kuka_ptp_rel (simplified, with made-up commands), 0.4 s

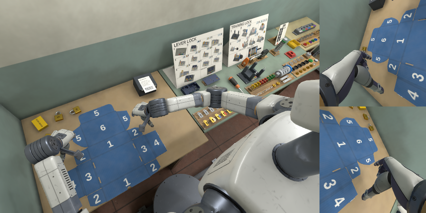R joints 46 14 -68 100 21 -92 51, 499 19 126, -10 -16 -98, 95 27 -14, 72, tips 15 -12 123, 15 106 124, 6 44 74, -10 40 66, -21 39 60. L joints 30 42 -17 86 58 -78 -43, 588 363 152, 3 23 -97, -64 76 15, 72, tips 15 12 123, 15 -105 124, 6 -44 74, -10 -40 67, -21 -39 60. Torso joints 799. Base. Camera 197 306 934, 32 -43 -84, -67 -73 12

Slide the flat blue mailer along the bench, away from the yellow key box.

R: PTP_REL {A1 -2.04, A2 -2.92, A3 -1.85, A4 -7.59, A5 -1.75, A6 4.45, A7 -0.57}
R: GRIP(71.5)
L: PTP_REL {A1 0.58, A2 -3.32, A3 -1.01, A4 -12.33, A5 1.91, A6 1.53, A7 -3.45}
L: GRIP(71.5)
